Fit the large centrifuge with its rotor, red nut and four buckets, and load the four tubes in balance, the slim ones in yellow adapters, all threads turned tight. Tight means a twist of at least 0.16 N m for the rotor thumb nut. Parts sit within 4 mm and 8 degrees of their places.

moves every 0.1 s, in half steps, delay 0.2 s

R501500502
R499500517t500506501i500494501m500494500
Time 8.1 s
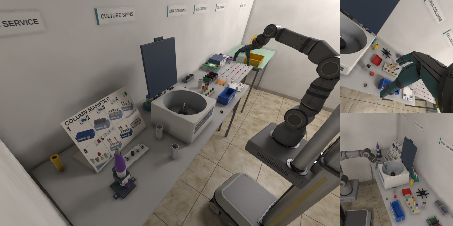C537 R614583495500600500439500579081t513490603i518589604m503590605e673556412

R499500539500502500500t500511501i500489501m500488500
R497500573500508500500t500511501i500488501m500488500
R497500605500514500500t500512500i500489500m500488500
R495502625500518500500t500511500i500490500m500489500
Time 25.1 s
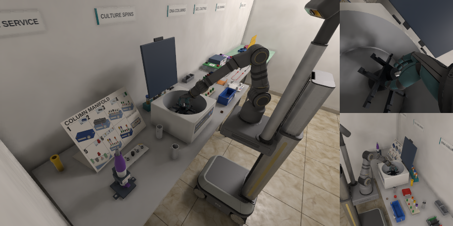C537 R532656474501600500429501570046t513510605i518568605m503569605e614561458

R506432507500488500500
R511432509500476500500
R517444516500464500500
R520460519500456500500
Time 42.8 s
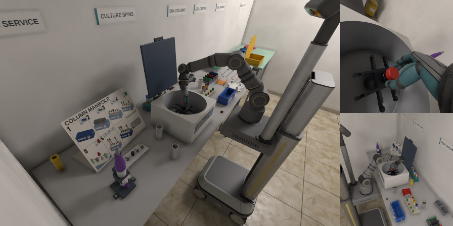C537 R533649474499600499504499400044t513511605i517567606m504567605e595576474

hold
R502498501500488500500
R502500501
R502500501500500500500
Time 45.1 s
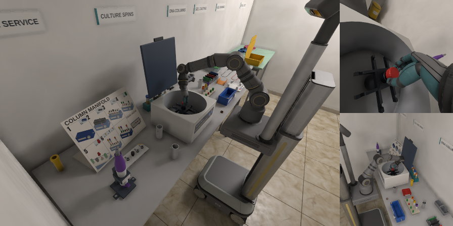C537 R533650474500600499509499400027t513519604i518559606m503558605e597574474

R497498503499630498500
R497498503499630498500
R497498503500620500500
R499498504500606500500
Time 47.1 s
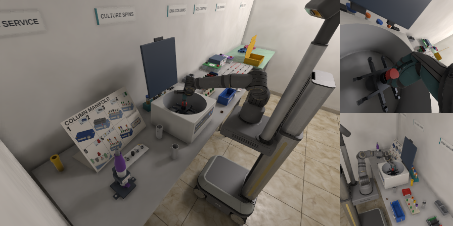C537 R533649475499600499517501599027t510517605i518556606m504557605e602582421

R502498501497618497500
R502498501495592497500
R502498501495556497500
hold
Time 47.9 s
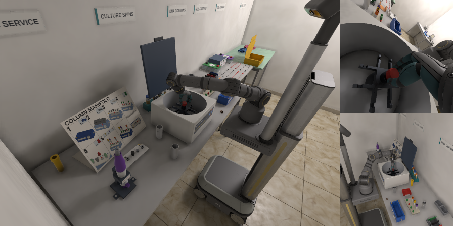C537 R533649475499600500592501538027t511519605i517558606m503558605e584596436

R501500504498498501500t500501500i499499500m500499500
R501500504498494501500t500499500i499501500m500501500
R501500502498484501500t500499500i500502500m500502500
R501502502496458499500t500498500i500502500m500502500
R501502502498430501500t500498500i500503500m500503500
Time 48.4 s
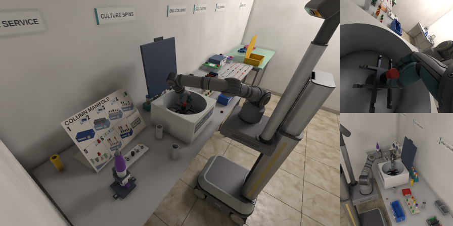C537 R533649475499600500592501540030t511517605i517559606m503560606e584596435

R500500500498400501500t500493500i500508500m500507500e558460435
R500498500501382502500t501494500
R500498500502372501500t501497500
R501500502502370501500
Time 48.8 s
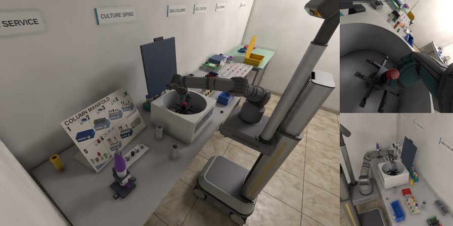C537 R533650475499600498572502569036t512514605i517563606m503563606e589592429

R499500502502370501500
R499500502501370502500
R500500500501370502500i500499500
R500502500501372502500
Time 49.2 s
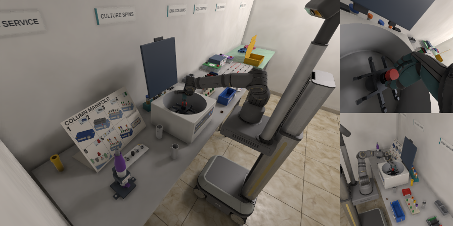C537 R533649476500600498493502600044t512511605i517568606m503567606e605580422

R499504498501378502500
R498504501501386502500
R498500501499400504500
R499494502499416504500e523474606
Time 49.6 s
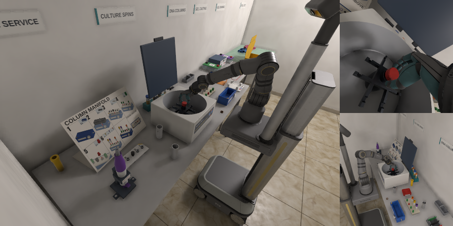C537 R533650475501600498432502574043t512511605i517567606m503567606e617564435

R499492502499430504500
R501494502501436502500
R501498502501434502500
R500498500500424500500
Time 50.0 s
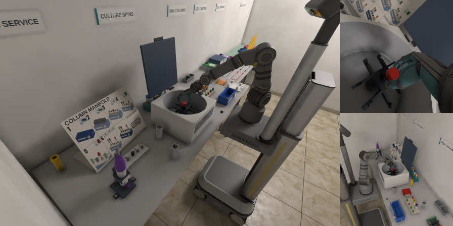C537 R533650475500600498404500527043t512511605i517567606m503567606e621558455

R498498499501412502500
R498498501501398502500
R498498501499386504500
R501498502499376502500
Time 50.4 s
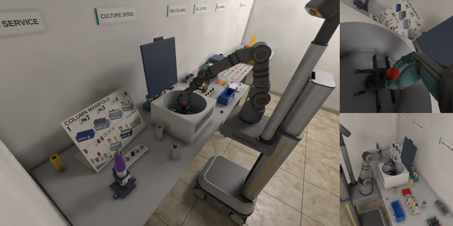C537 R532650474500600499403500477043t512511605i517567606m503567606e620559463

R502500501499370502500
R502500501501370502500
R504502501501370502500
R504500501501370502500
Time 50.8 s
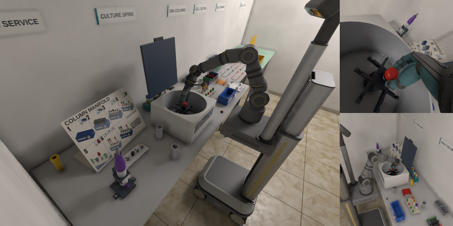C537 R532649474499600499444498417043t512511605i517567606m503567606e609564470

R505500503501370502500
R502500501501376502500
R502500501501388502500
R502500501500418500500
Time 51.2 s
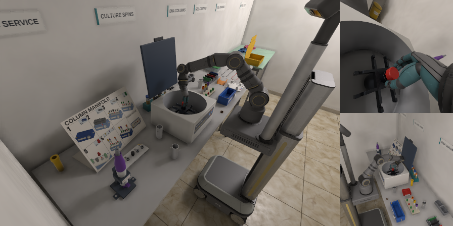C537 R533650475499600498520499402043t512511605i517567606m503567606e596575476

R502498501
R501498502502484499500
hold
R500498500500500500500
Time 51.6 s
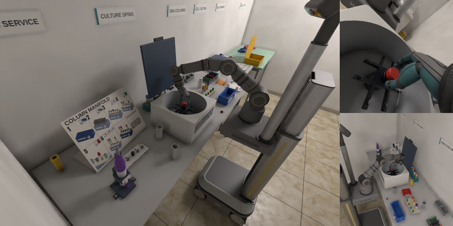C537 R533650475499600498561499420043t512511605i517567606m503567606e589584476

Rt500501500i500499500m500499500
Rt500505500i500495500m500494500
hold
Rt500505500i500494500m500494500
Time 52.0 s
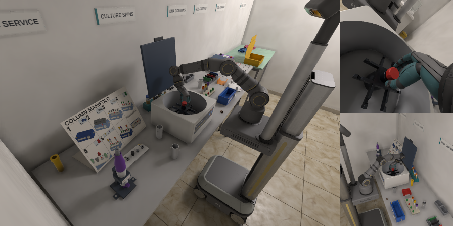C537 R533650475499600498561499421043t512511605i517566606m503567606e588585476

Rt500505500i500494500m500494500
Rt500505500i500493500m500494500
Rt500505500i500495500m500494500
Rt500502499m500499499
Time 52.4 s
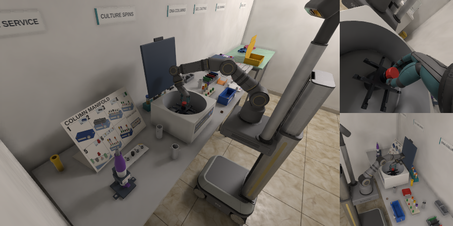C537 R533650475499600498561499421030t513517605i517560606m503559606e588585476

Rt501509498i500493498m501498499
Rt501515496i500489497m501496498
Rt502518495i500487496m501494498
R501500502500520500500m500494498
R501500502500552500500t502517496i499487496m500494498e523470500
R501498502500588500500m500494498
R501498502499614498500
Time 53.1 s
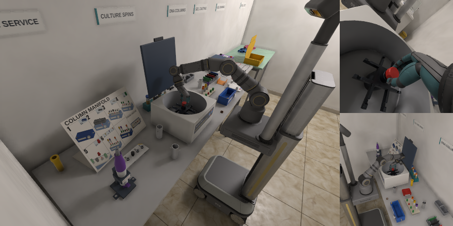C537 R533650474499600498561499421027t513519604i518558606m504558605e589584476

R499498502499626498500
R499498502498632499500
R499498502498632499500
R499498502498632499500
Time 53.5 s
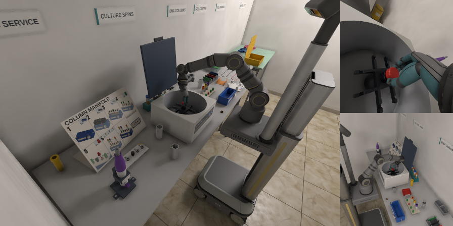C537 R533650474499600499513499401027t512518604i517558606m504557605e597574476

R499498502499630498500
R499498502499630498500
R499498502499620498500
R499498504499606498500
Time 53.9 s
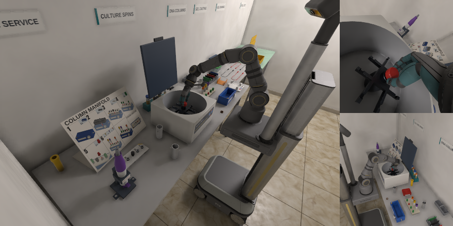C537 R533650474499600498430498428027t513518605i517558605m504557605e611563470

R499498504499592498500
R499498504499582498500
R499498504500574500500
R499500502500568500500
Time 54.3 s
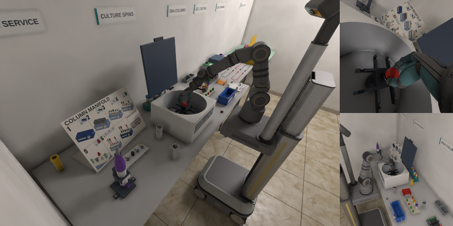C537 R533650475500600498402500481027t512518605i517558605m504557605e620559463

R499498502500566500500
R499500502499570498500
R499498502499584498500
R497498505500596500500
